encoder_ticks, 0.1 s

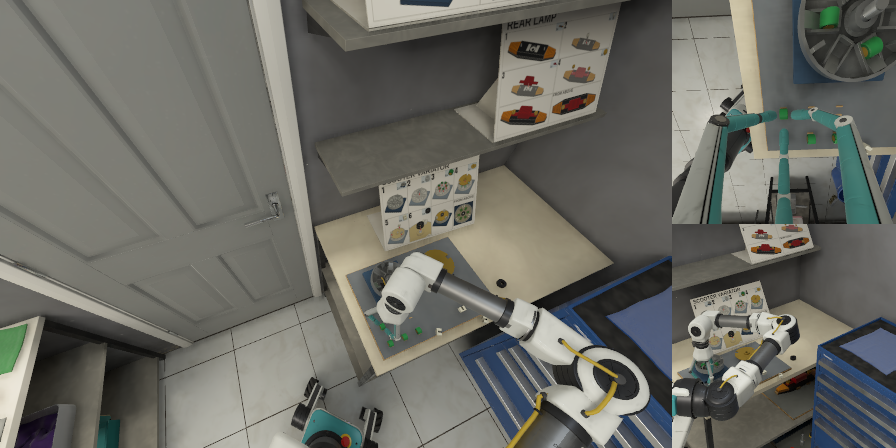R joints 116 33 -101 113 -78 83 -25, 440 -33 56, 0 0 -100, 22 -98 0, 26, tips 0 -19 199, 17 9 200, -16 10 199. Torso joints 228. Base. Camera 184 22 919, 53 23 -82, 39 -92 0
3366,2419,897,3329,1161,2993,1767,26,0,-19,199,17,9,200,-16,10,199,228,0,0,2048

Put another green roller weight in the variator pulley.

3363,2418,894,3329,1158,2991,1768,25,0,-19,199,17,9,200,-16,10,199,228,0,0,2048
